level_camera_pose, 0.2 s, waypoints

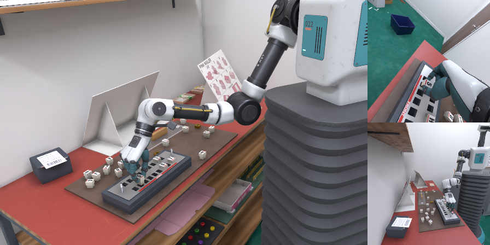R -185 556 854, -1 100 0, -58 0 -81, 6, tips 15 32 124, 16 61 125, 7 45 62, -10 42 56, -22 42 51. Base. Camera 637, -3 40 92, 100 7 0
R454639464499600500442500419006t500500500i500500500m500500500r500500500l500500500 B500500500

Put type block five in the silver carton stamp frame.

R454640464500600501440501420000t501511497i502489496m500500501l501499500
